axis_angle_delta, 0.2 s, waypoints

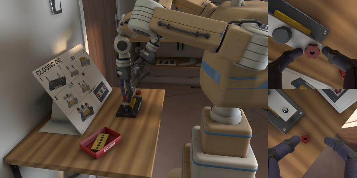R 417 -154 891, 45 14 -88, 63 -75 20, 44, tips 0 -30 146, 0 30 146. L 431 52 868, -1 0 -100, -56 83 0, 35, tips 0 26 146, 0 -25 147. Base. Camera 211 862 1301, 20 -88 -43, -98 -20 -4

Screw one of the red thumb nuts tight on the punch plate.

right position: 0.0 0.0 0.0; rotation: 0.48 -0.86 0.19 0.1; gripper: 4.3; thumb: 0.0 0.0 -0.1; index: 0.0 -0.1 0.0
left position: 0.0 0.1 0.1; rotation: 0.01 -0.01 1.00 29.0; gripper: 3.4; thumb: 0.0 0.0 0.0; index: 0.0 0.1 0.0
base: 0.1 0.0 0.0
